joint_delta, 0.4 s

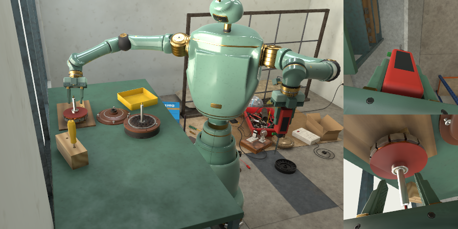R joints 67 88 -76 57 150 -68 -49, 438 -680 108, 54 22 -82, -38 93 0, 50. L joints 106 52 -85 89 140 -126 106, 519 320 244, 1 0 -100, -40 92 0, 42. Torso joints 330. Base. Camera 1699 233 842, -84 -26 -47, -31 95 4

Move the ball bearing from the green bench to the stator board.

R507618550719389471686503 L501499500499501499500490 B500500500
